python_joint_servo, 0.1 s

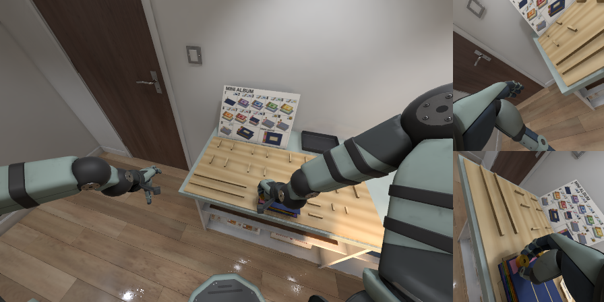R joints 140 18 17 138 19 32 -9, 421 -168 65, 0 1 -100, 99 14 0, 15, tips 8 26 103, 20 54 105, 5 54 105, -8 34 53. L joints 136 54 43 131 56 19 -21, 458 247 117, -1 1 -100, -100 -1 1, 81, tips 13 25 94, 18 -104 95, 4 -105 96, -11 -105 93. Torso joints 680. Base. Camera 135 -5 616, 71 -4 -71, -6 -100 0
right.servo_j([2.446, 0.314, 0.303, 2.410, 0.330, 0.553, -0.156])
right.gripper.move(0.015)
right.move_thumb(0.008, 0.026, 0.103)
right.move_index(0.020, 0.054, 0.105)
right.move_middle(0.005, 0.054, 0.105)
right.move_ring(-0.008, 0.034, 0.053)
left.servo_j([2.379, 0.937, 0.754, 2.278, 0.974, 0.339, -0.373])
left.gripper.move(0.081)
left.move_thumb(0.013, 0.025, 0.094)
left.move_index(0.018, -0.104, 0.095)
left.move_middle(0.004, -0.105, 0.096)
left.move_ring(-0.011, -0.105, 0.093)
torso.move(0.680)
base.move(0.000, 0.000, 0.000)

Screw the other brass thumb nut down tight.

right.servo_j([2.445, 0.093, 0.370, 2.412, 0.529, 0.526, 0.397])
right.gripper.move(0.000)
right.move_thumb(0.016, 0.049, 0.094)
right.move_index(0.018, 0.044, 0.101)
right.move_middle(0.005, 0.042, 0.100)
right.move_ring(-0.008, 0.034, 0.051)
left.servo_j([2.380, 0.937, 0.754, 2.280, 0.975, 0.339, -0.371])
left.move_thumb(0.013, 0.026, 0.094)
left.move_index(0.018, -0.103, 0.095)
left.move_ring(-0.011, -0.104, 0.093)
